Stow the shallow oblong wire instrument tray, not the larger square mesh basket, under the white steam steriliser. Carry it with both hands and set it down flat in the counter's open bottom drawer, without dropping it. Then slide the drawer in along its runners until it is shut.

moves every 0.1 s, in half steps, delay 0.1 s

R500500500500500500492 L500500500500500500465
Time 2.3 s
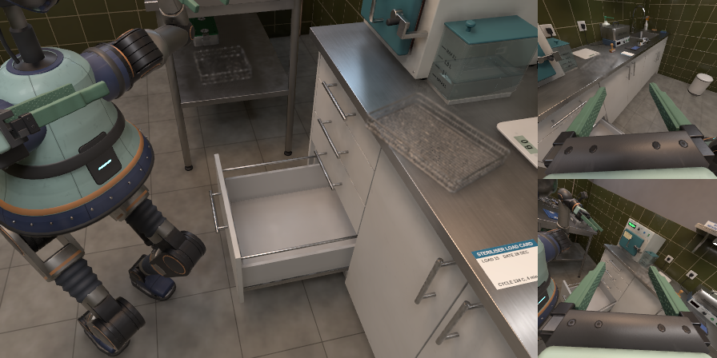C545 R442578369559508581577463448080e383640308 L470595478569529434434489426080e434643546

R508506503504500504500 L510504497500498502500
R519516508509498509500 L529508493501494506500
R535528514516496516500 L550512490503488510500
R547536515522496523500 L562514485502486514500
R554542516523496527500 L571518482504484515500
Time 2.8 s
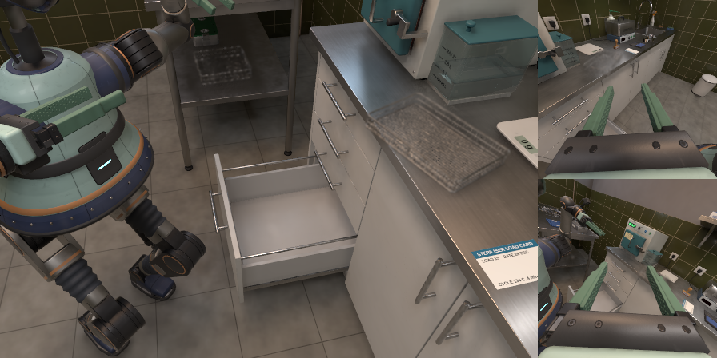C545 R447583371556506582581475447072e384643309 L478597476571534439439486422046e435640547

R558548519523496529500 L579520479504482515500
R564554520525496529500 L583522477504480515500
R564554518525498529500 L583522477504480515500
R566554518523498529500 L581524477505480513500
R569556516523500529500 L581524475505480513500
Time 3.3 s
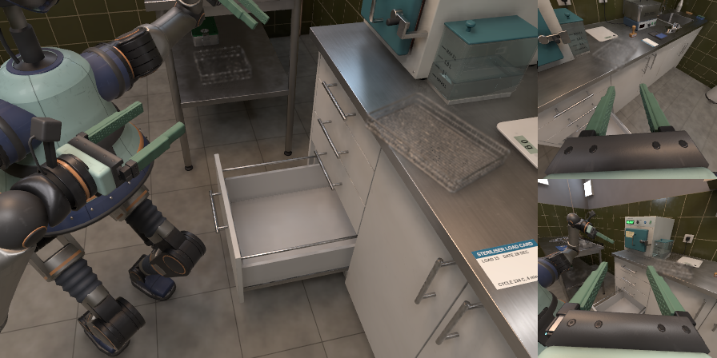C545 R464596376553502585585509447072e389651314 L499603471574547453456482412045e443628546

R571560516523500531500 L581524475505480513500
R571560516523500531500 L579522475505478511500
R571560516523502531500 L581524477507478511500
R571560514523504531500 L579526477507480511500
R573560515523504531500 L579526475505478509500
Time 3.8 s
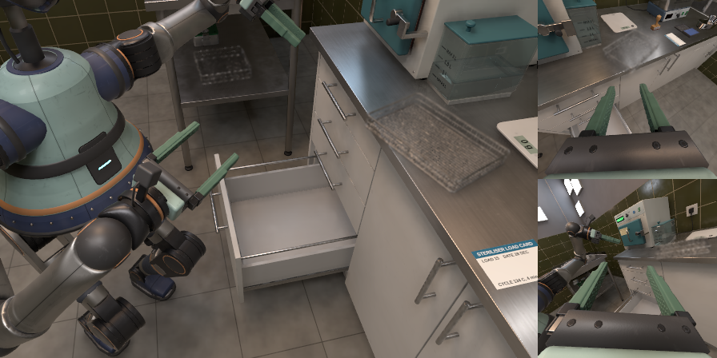C545 R483613381553499585577544453072e396658321 L521610464576558470475483405045e463620538

R573560517521504531500 L579526475505476509500
R573560515521504531500 L579526477507476509500e559492442
R571558514521506531500 L577526479507478509500e551490442
R569556516523508531500 L577526479507476507500e550492435
R567554514523508531500 L575530479507474507500e546494433
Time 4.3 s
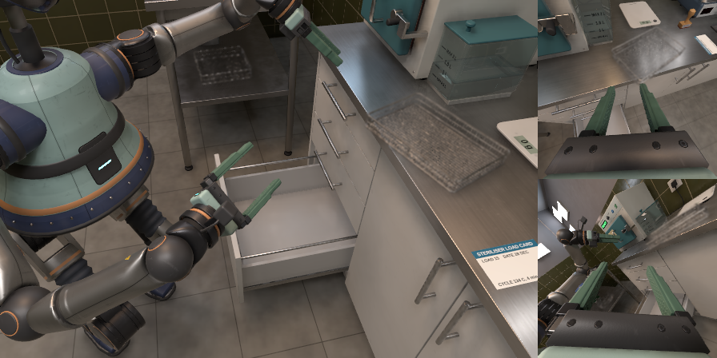C545 R502629385557498582558572462072e404661330 L543617458574566490497487401045e480617522

R565550514521508529500 L573528480507472507500
R565548516521510529500 L570528484507472505500
R563544515523510531500 L566530486505472505500
R559540515523512529500 L559528491505470505500
R553534514521512529500 L553528494505470505500
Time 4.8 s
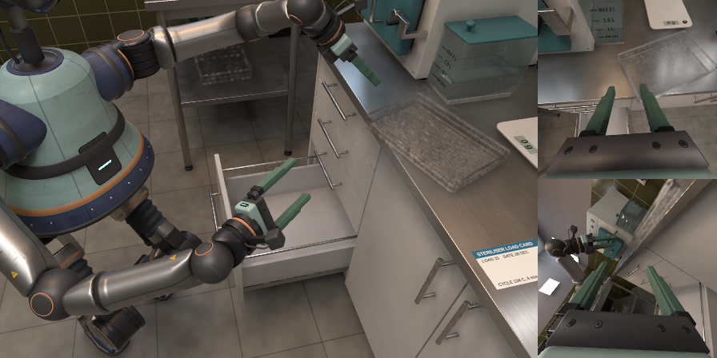C545 R519642390564498577532592476072e412662339 L562625454569571513524494403045e491616503

R549530514523512529500 L547526497506470503500
R545522515523514527500 L538524502504472500500
R538518517521514525500 L530520505504476500500
R531512514518512520500 L521518507504478500500
R523506509516512516500 L513514506502482500500
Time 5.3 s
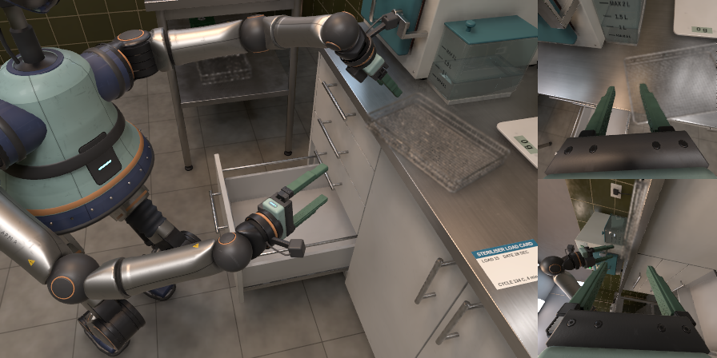C545 R531649394573500569507600494072e417661346 L573631454561572533548500412045e495615487

R513502508511508511500 L507508505500488498500
L502502504
hold
hold
L502502500500500500495
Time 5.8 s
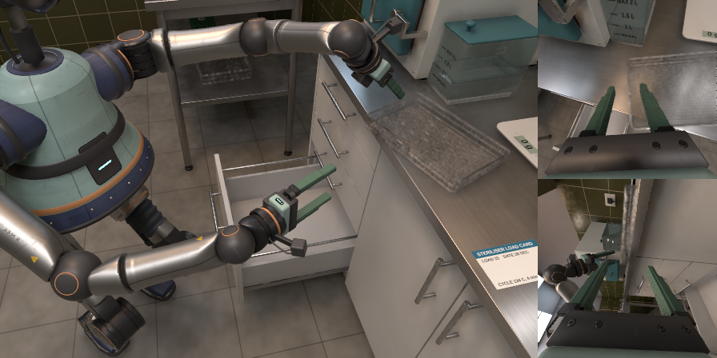C545 R534649395576501565500600500072e418660347 L574632455559571538555500416045e496615483

L515508508
L528518517
L534530522
L534540522
L530544520
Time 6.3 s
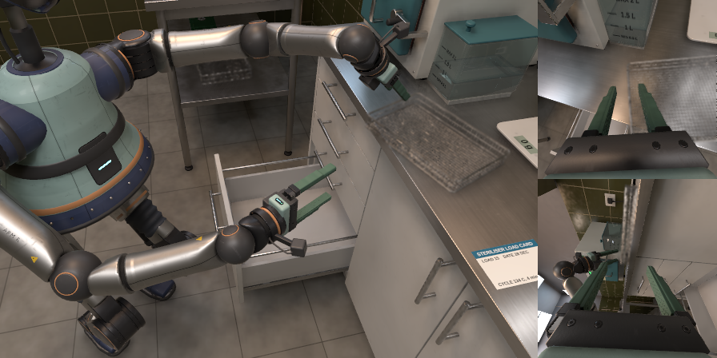C545 R534649395576501565500600499072e418660347 L580637459559571538555500416040e496616482

L526544517500500500460
L520536514
L515526510
L509514505
hold
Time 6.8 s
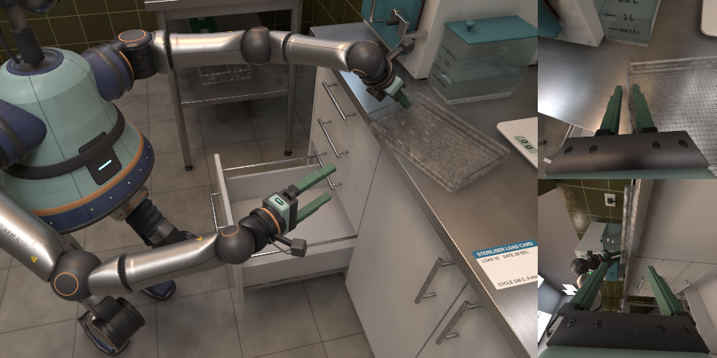C545 R534649395576501565500600499072e418660347 L586647463559571538555500416014e496620482

hold
hold
hold
L494502501502506500500
L486504502502512500500
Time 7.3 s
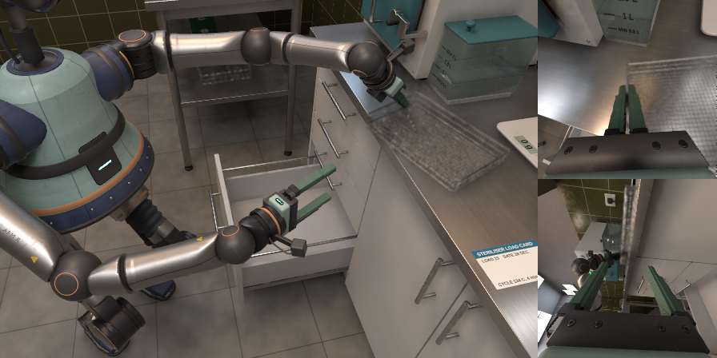C545 R534649395576501565500600499072e418660347 L586647463559571538554499416003e496621482

L476506501500518500500
L468506500500524502500
L460506501500530502500
L454508501502532502500
L452508500500530502500
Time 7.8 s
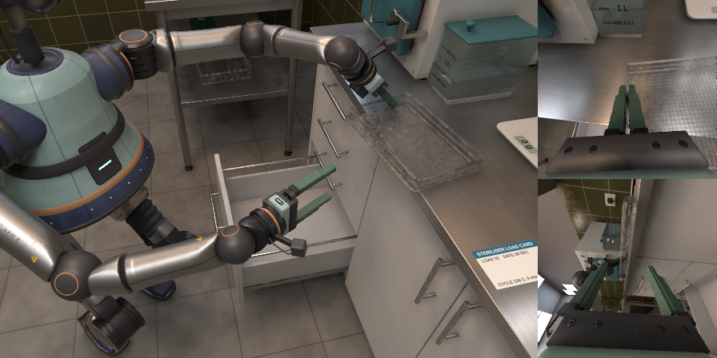C545 R534649395576501565500600499072e418660347 L578647463566571525535499406004e494623497

L456508501500528502500
L462510502500524502500
L472510501500516502500
L484510500500508502500
hold
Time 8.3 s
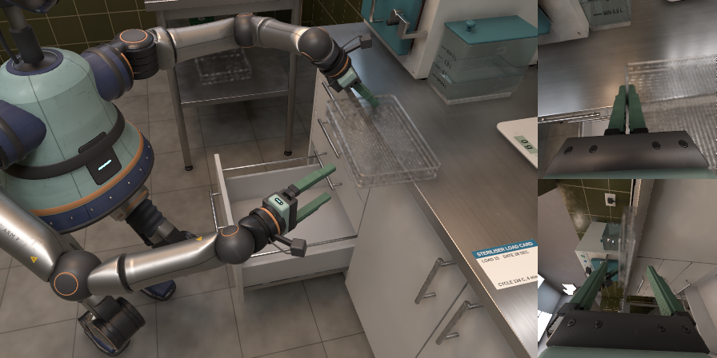C545 R534649395576500565500600500072e418660347 L568647463570571511516500401003e487625512

hold
R517498508500500500495
R534494518
R543494527
R547496530
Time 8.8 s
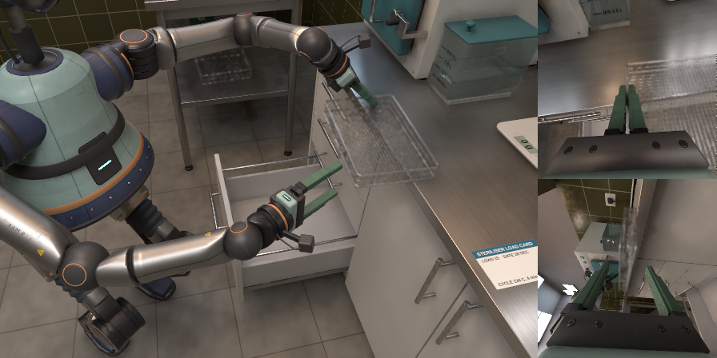C545 R538648398576500565500600500067e421658350 L567647463570570511515500401003e487625513

R547498532
R543500531500500500460
R537500526500500500460
R525502523500500502460
R513504514500502502460
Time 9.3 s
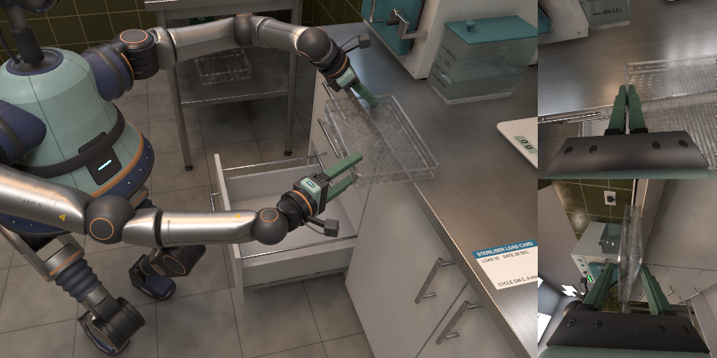C545 R549647405575500566501600500045e432644366 L567647463570571511515500401003e487625512

R504504504500502502460
hold
R502500500500500500500
hold
hold
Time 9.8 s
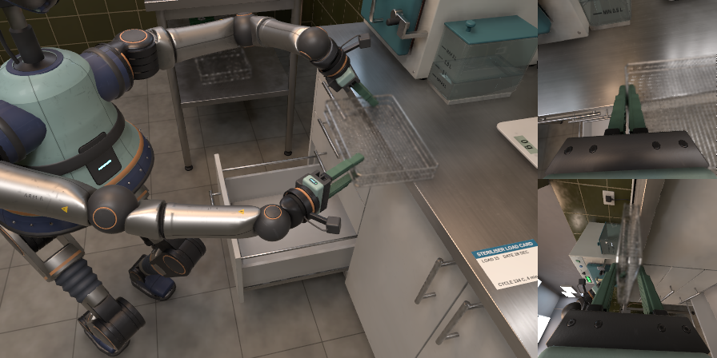C545 R549648407575500566500600500035e433641369 L567647463570571511516499401003e487625513

R494488497 L492492497
R484474496 L482476496
R466468494500500498500 L462468496
R450474496500498496500 L446472498500500500500
R436490499500496496500e457558441 L429488502500498500500e485488524
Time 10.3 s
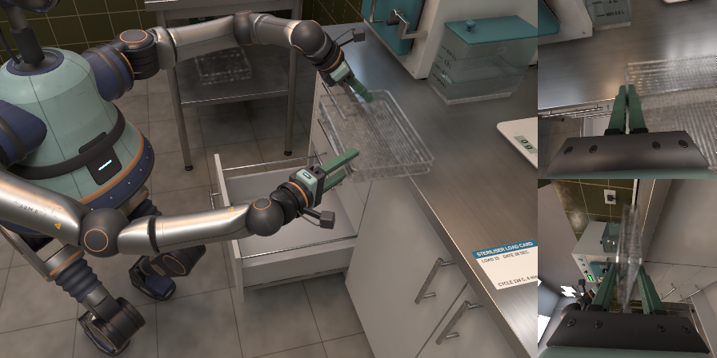C545 R545643406575502566499600499034e430648361 L562643463570571511516500401003e487624513

R423502503500494498500 L415502504500496502500e478492530
R427518508500492498500 L416518508500496502500e478498532
R438534511500490498500 L426534512500496502500
R458542513500490498500 L450542514500496502500
R476542513500492498500 L470542513500498502500
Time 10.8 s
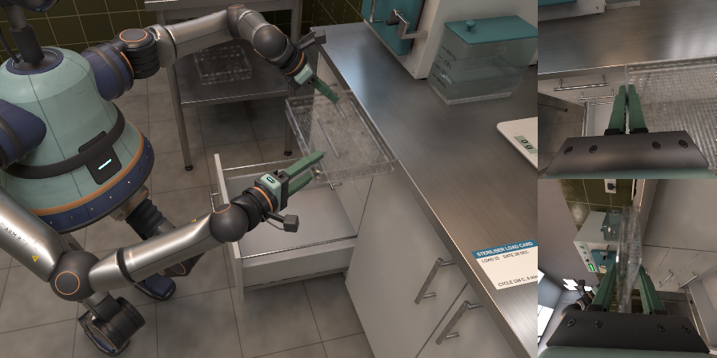C545 R528648407572501569499600500034e418661347 L542647465569571515522500402003e482623521

R491528509500492498500 L487528509
L496510504500500502500
L498500500
R496498502
hold
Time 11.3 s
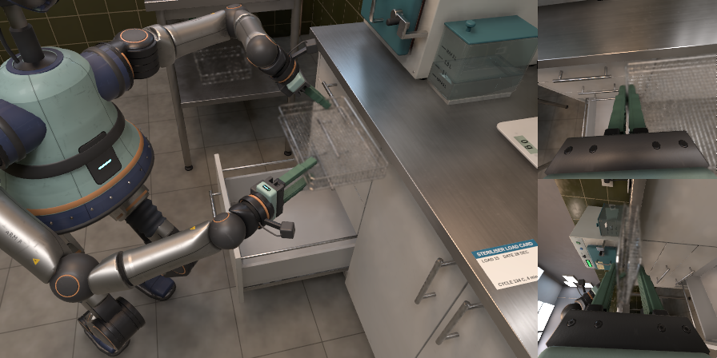C545 R526653409570501571499600500034e416665349 L539652467569571517524501403003e479624523

R498498502500496496500 L500500500498504502500
R498502502e500506502 L500504500e498504502
R498512500e500516500 L500514498e500512502
R498524500e498528502 L500524498e500524500
R498532500e500538504 L500534498498504504500e500534502
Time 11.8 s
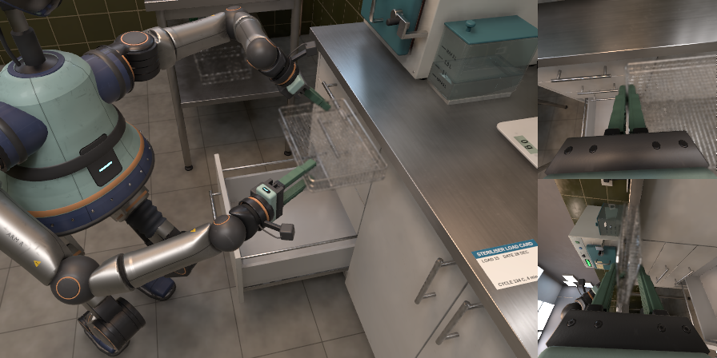C545 R526655409570500571499600500034e416666348 L539654467569571517523500403003e479625523

R498542502e498548504 L498544500e498542502
R498552500e497554508 L498554500e498546504
R498554500e497556508 L498556500e498546504
R498548500e497552506 L500550498e498544502
R498542500e498548504 L498544500e498544502
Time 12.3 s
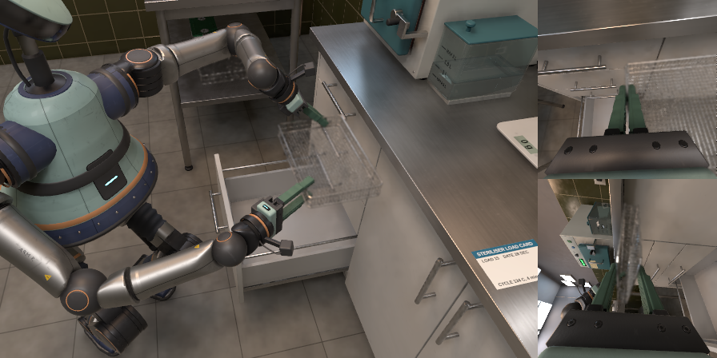C545 R526668409570501571499600500034e416678349 L539668467569571517523500403003e479637524

R498540502e498548504 L498542500e498544502
R498542500e497550506 L498544500e498542502
R498544500e498550504 L500546498e498544502
R498546500e498550504 L500546498e498544502
R498542500e498550504 L498544500e498544502
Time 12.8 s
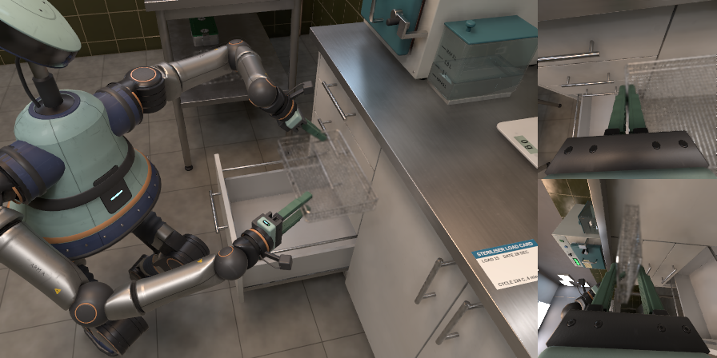C545 R526681409570501571499600500034e416690349 L539680467569571517523500403003e479649524

R498542502e497550506 L498544500e498544502
R498542502e498548504 L498544500e498542502
R498542500e498548504 L498544500e498542502
R498542500e498548504 L498542498e498544502
R498540500e498548504 L500542498e500544502
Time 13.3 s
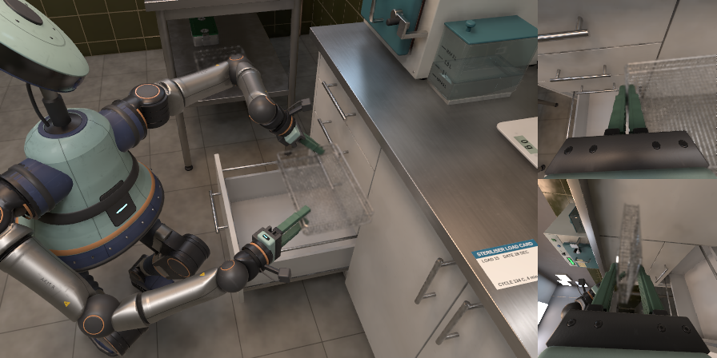C545 R526693409570501572499600500034e416703349 L539692467569571517523500403003e479662524

R498536500e500546502 L500538500e500540502
R498524502e500536500 L498526500e500534502
R498512502e500522502 L498514500
Re498508504
Re497504506
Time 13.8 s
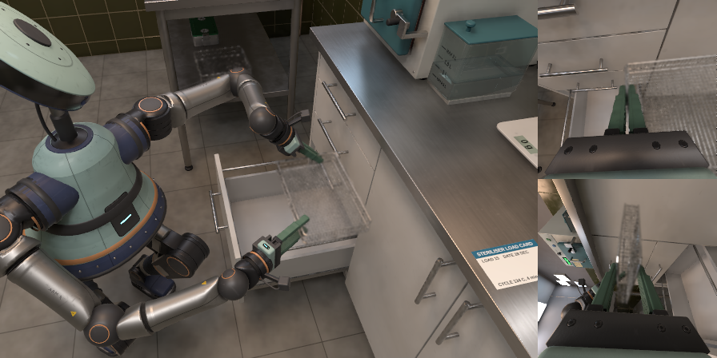C545 R526700409570501571499600500034e416712348 L539699467569571517523500403003e479672523

hold
hold
hold
R495510505494496497500 L496522504492504503500
R491524509488496497500 L491548509486502502500
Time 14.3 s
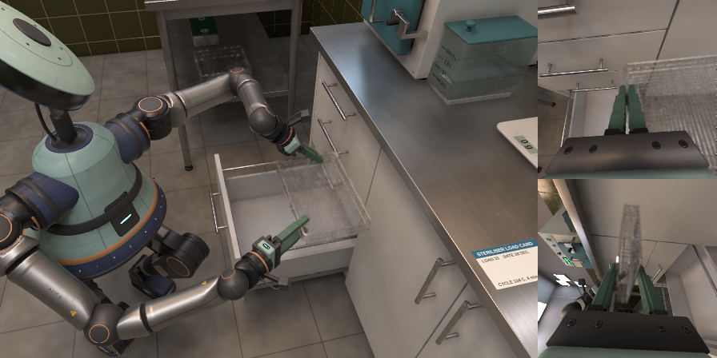C545 R526700409570501571499600499034e416712348 L539700467569571516523500403003e479672523

R488536517482496496500 L486572515482502502500
R486546520480494496500e494508503 L482586518478502501500
R485552526478492495500e495510507 L479598522476500501500
R487556527478492495500e495508507 L479600522478500501500
R486558531478492497500e497506508 L477602524478500501500
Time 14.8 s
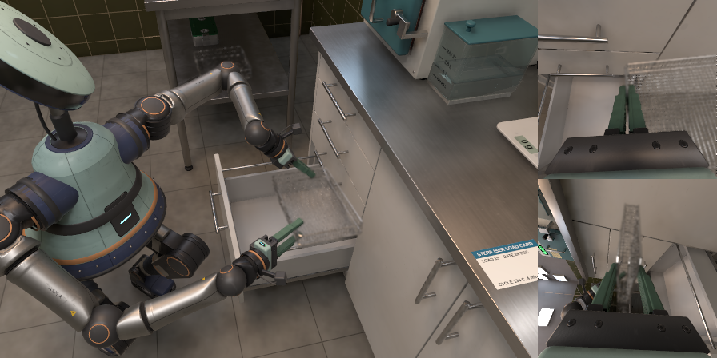C545 R523713415568514572501598480034e415713348 L534724472569572504526480406003e467672535

R486556533478492497500e497506510 L477602524478500501500
R486558535478492497500e501506512 L477604524478500501500
R486558535480492498500e502506514 L477602524478500501500
R486560537480492498500e504504517 L475604521478500501500
R488560537480492498500e506504519 L478604520478500501500
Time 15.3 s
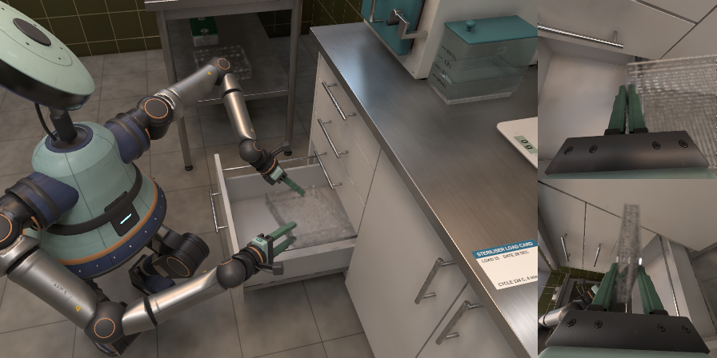C545 R520728423565527571503592462034e416713350 L529748478569572494530463412003e463671538

R490560537480492500500e507504523 L478604518477500503500
R490560537480492500500e507504525 L478604516477502503500
R487562539480494500500e507504529 L478604514478502501500
R488562537480494498500e506506531 L479604512478504501500
R490564537480494498500e506506535 L483604508478504501500
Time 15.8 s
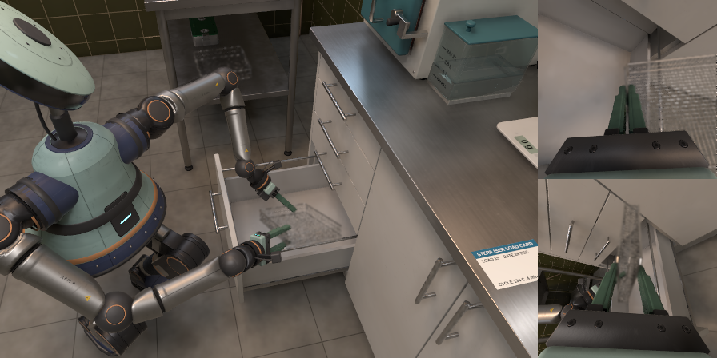C545 R517745433562542567504583444034e419713356 L524776483569570483535447423003e467678535

R492566535482496498500e506508539 L483604504478506501500
R492560531484496496500e504510537 L486594502480506500500
R493550525486498496500e500508532 L488580497482506500500
R496540520488498497500 L491564495484508498500
R496532518493498495500 L493552495486508498500
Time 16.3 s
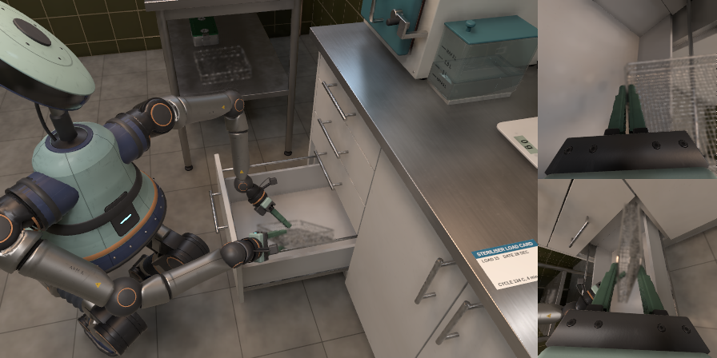C545 R515761441561553559505571430034e420714366 L522801485569566472536435433003e471694526

R497526512495500495500 L495540493490508497500
R499518510496500496500 L495530493492508497500
R501512508498498496500 L497524494492506497500e500526482
R501510506499500494500 L497518494e502524482
R499508506501500494500 L499516494495508495500
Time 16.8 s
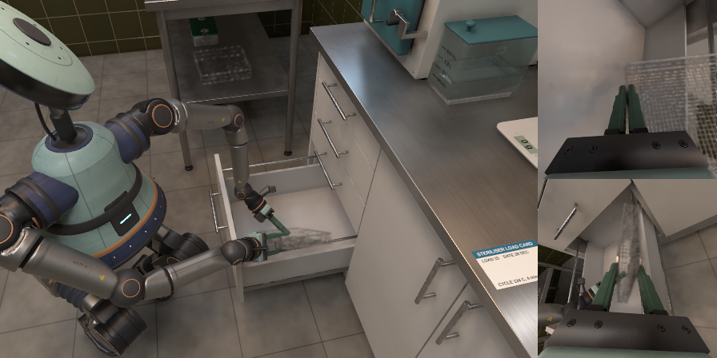C545 R515768443561557556507566425034e421715372 L522811485570564468536430438003e471704521

R500510504500500496500 L497516492494508497500
R502506502 L495512493
hold
hold
hold
R502498498504506502524
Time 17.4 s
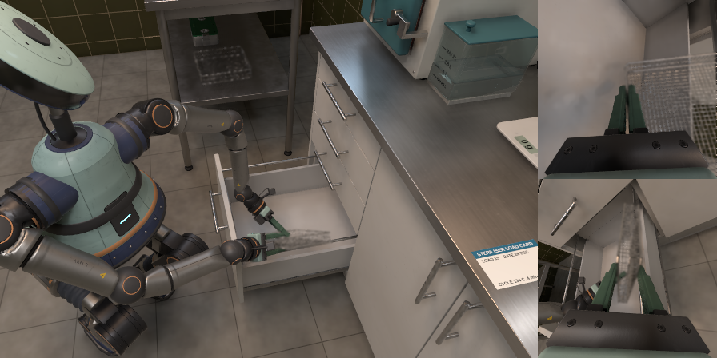C545 R514770444561556555509564424034e420715374 L522814485570562466535428440003e470707518

hold
R500500500
hold
hold
hold
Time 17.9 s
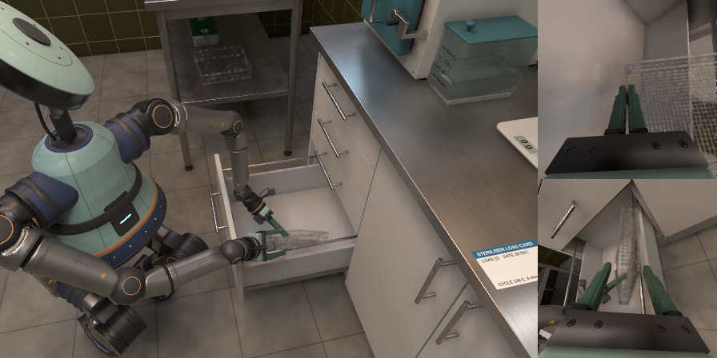C545 R515770444562556554506566425058e420716374 L521814484570562464533428440003e470708518

R493492493 L504504502
R480478482 L508516517502502502500
R475462471500498500500 L510530533501502506500
R478448465 L511538546501502508500
R486444466 L511540546503500510500
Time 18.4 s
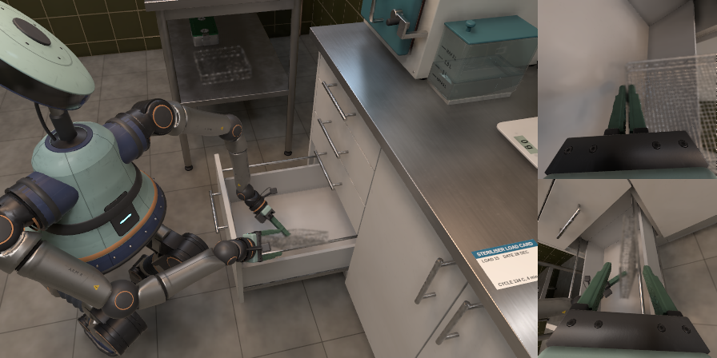C545 R511764440562556555507566425058e418718366 L523818489569562463533428439004e470710517

R499452472500502500500 L511536542503500508500
R506472485 L509532529501500508500
R505488495502500500500 L511526513
R502498498 L511522505501500506500
L510522503503500506500
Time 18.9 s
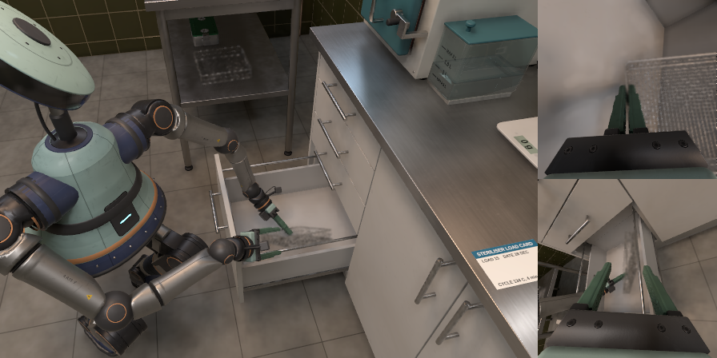C545 R510756435562556555506566425058e417716358 L526826497566565462536429440004e466719510

L508518503
hold
hold
hold
L494510513509504509500
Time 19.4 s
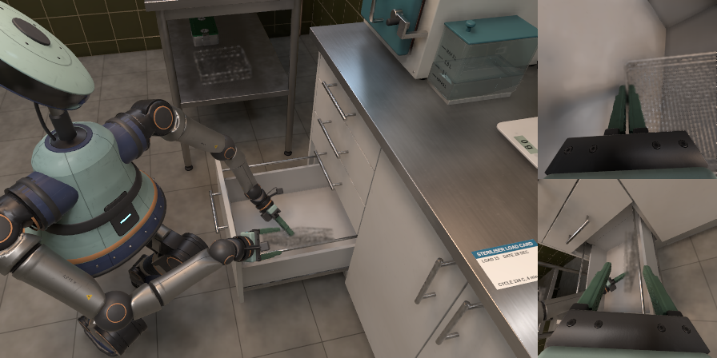C545 R510756435562556555506566425058e417716358 L528828498566565462535428440003e464723506

L491510529515506510500
R500500500 L485510543521510509500
L480512550527512509500
L480512554529512507500
L482514554533510508500
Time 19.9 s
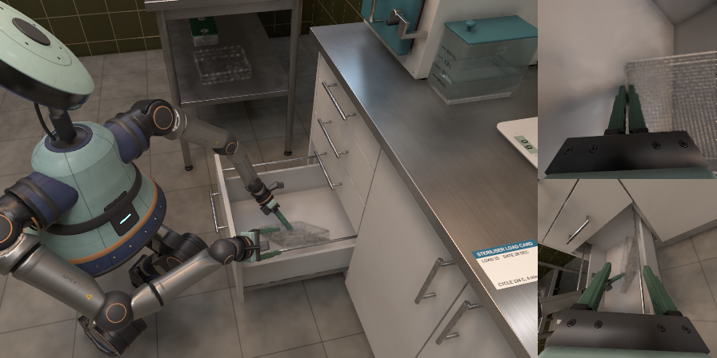C545 R510756435562556555506566425058e417716358 L525828507562571467533438428004e465720510

L482512548531508508500
L479510546527506509500
L479510542525506509500
L481510538527504507500
L482510534527504507500
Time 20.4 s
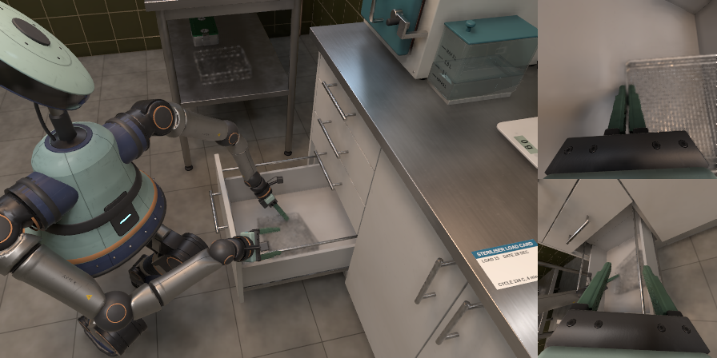C545 R510756435562556555506566425058e417716358 L523828519559579483526461412003e467715515

L480508530525504507500e507486507
L483506526526504505500e510490503
L485506522526506505500
L488506519524506503500
L488506515522506499500
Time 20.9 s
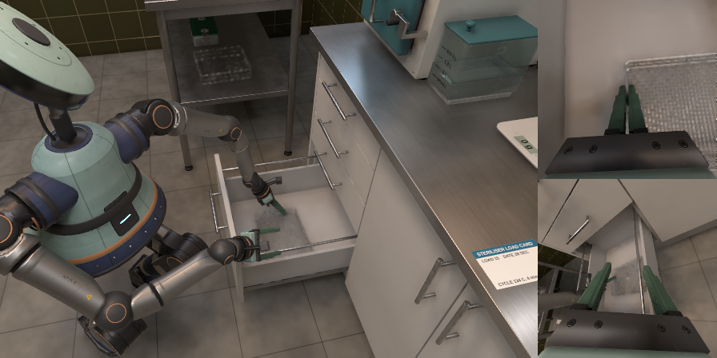C545 R510756435562556555506566425058e417716358 L520829527556583502524486404003e469712517

L491506509517504496500
L494506503513504495500
L496506502508504497500
L496506502506502497500
L496506500504502496500
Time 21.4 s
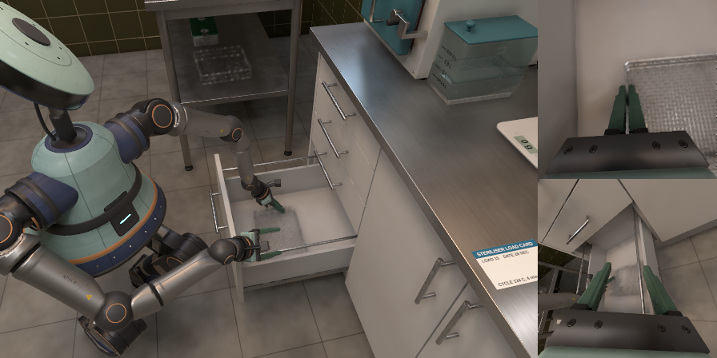C545 R510756435562556555506566425058e417716358 L518829529556582511521499402003e470711516

L494506499504502496500
hold
hold
L496506500502500496528
hold
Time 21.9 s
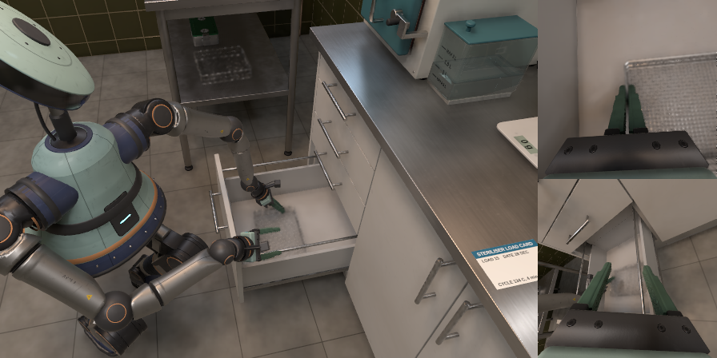C545 R510756435562556555506566425058e417716358 L518829529557581512521501402003e470711515

L496506500
hold
hold
hold
L498500496
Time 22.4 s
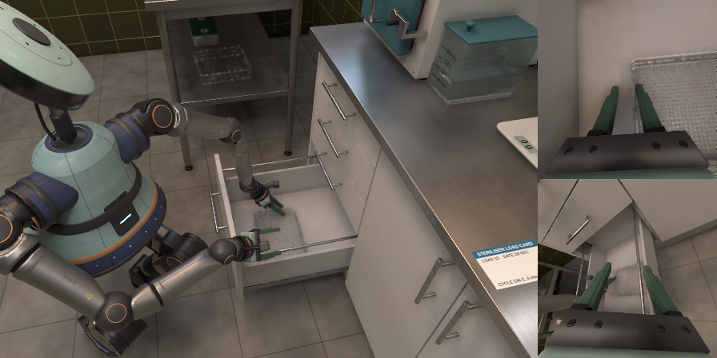C545 R510756435562556555506566425058e417716358 L518829530558580513521501402031e470712515

L500484496500500500500
L504464496498502498500
L506440501499504494500
L504426496499508492468
L501408494501514488500
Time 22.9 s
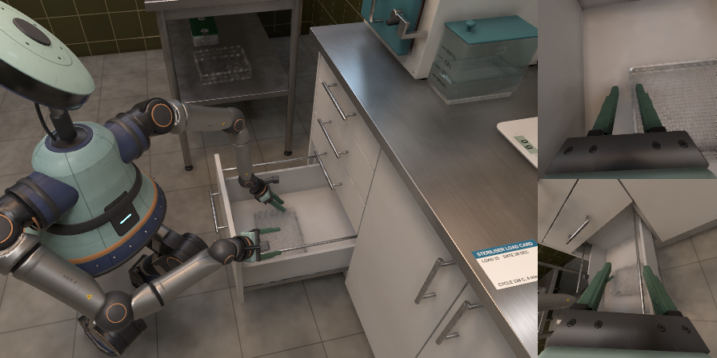C545 R510756435562556555506566425058e417716358 L518820529560579512519500402031e471705519

L495398487502520482500
L484392482502524480500
L473392477500524480500
L461398473498522480500
L449404470498522482500
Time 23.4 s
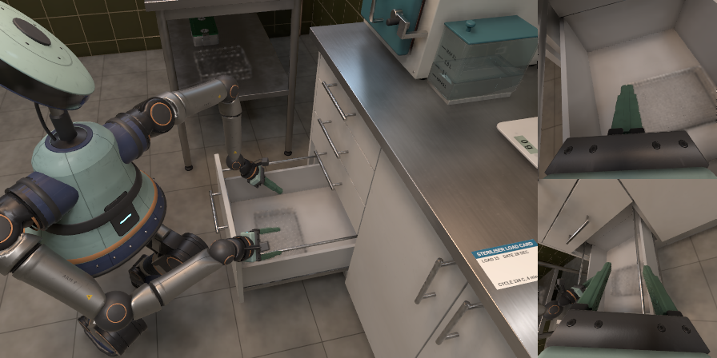C545 R510756435562556555506566425058e417716358 L514793524573568500500500400000e467684534

L439414467498518486500
L430420464497516488500
L422428463499512490500
L416438462499508494500
L408446459498506498500
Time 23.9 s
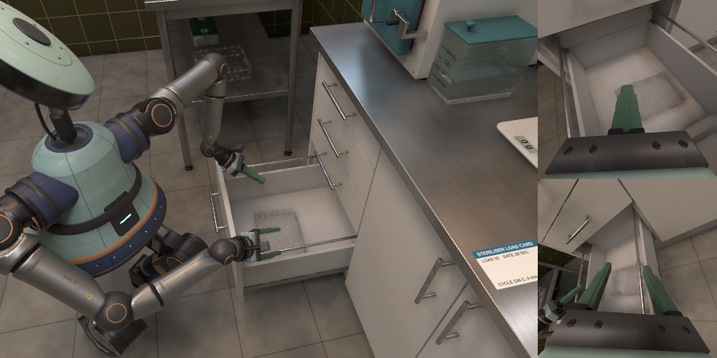C545 R510756435562556555506566425058e417716358 L496771515580559490487500401000e458669541

L404454459
L404466459500498502500
L400476458499496506500
L396490458499492510500
L396506460501488512500e516600484
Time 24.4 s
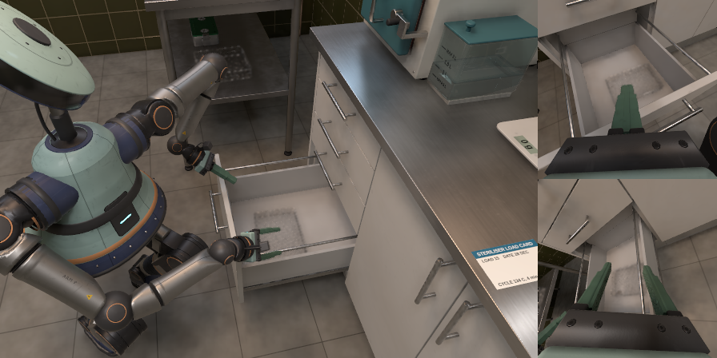C545 R510756435562556555506566425058e417716358 L470760503578561490487500401000e458669541

L408534463502486514500
L415558468502484516500
L458568479501488512500
L505566495499492508500
L532542504500494504500
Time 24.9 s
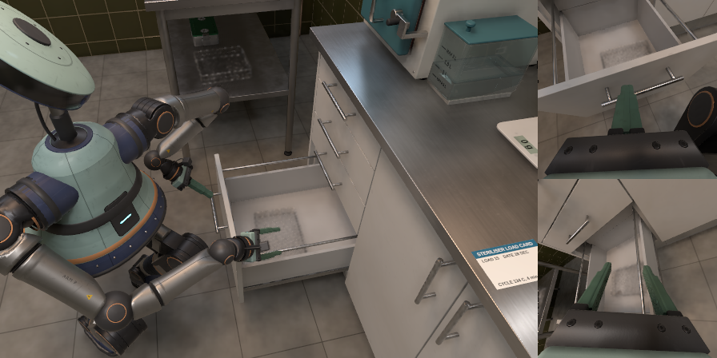C545 R510756435562556555506566425058e417716358 L452772496571570499498500400000e459696535

L541514509500496500500
L543502511500498498500
L543500509500498498500
L551500512500496496500
L563500513501494494500
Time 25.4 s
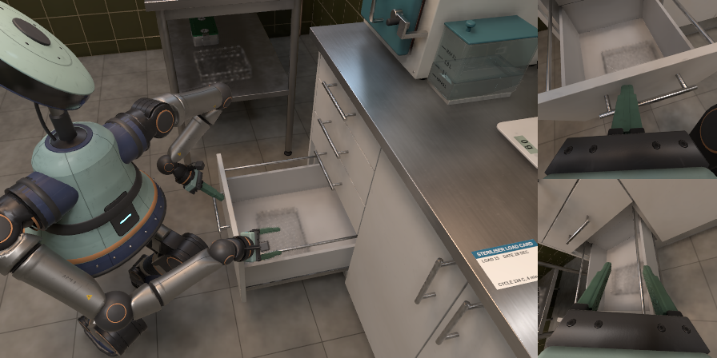C545 R510756435562556555506566425058e417716358 L463776498571570501502500400000e461692535

L577500517501494494500
L590500521501494494500
L600500524501494492500
L602500524501492492500
L602498524501492492500
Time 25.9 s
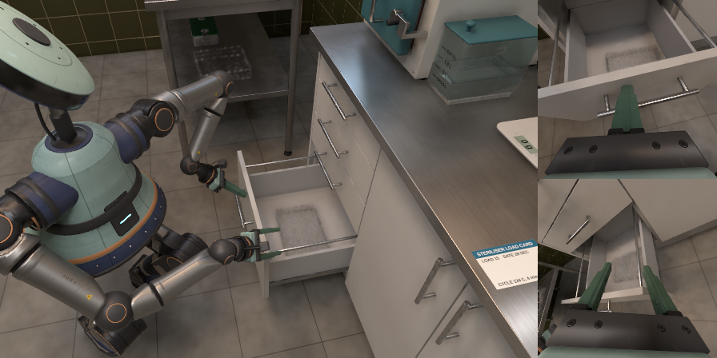C545 R510756435562556555506566425058e417716358 L484776503574567506508500400000e463682537

L598498524501492492500
L598498524501492492500
L598498524503494492500
L598498524503494492500
L598498524501492494500
